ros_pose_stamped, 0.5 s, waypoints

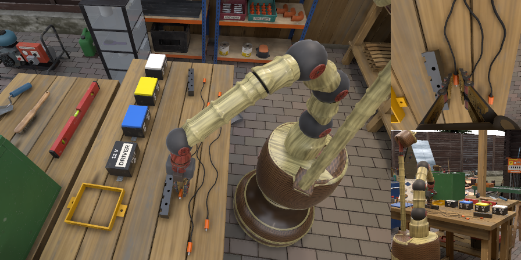R 396 492 918, -1 11 -99, -95 -30 -3, 15. Base. Camera 154 783 1776, 31 -52 -80, -88 -48 -2
pose: {position: {x: 0.3960, y: 0.4916, z: 0.9177}, orientation: {x: -0.805, y: 0.591, z: 0.035, w: 0.042}}
gripper: {position: 0.0146}
base: {forward: 0.0000, left: 0.0000, turn_left: 0.000}

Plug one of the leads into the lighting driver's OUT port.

pose: {position: {x: 0.4257, y: 0.4882, z: 1.0057}, orientation: {x: -0.670, y: 0.681, z: 0.048, w: 0.291}}
gripper: {position: 0.0000}
base: {forward: 0.0000, left: 0.0001, turn_left: 0.000}
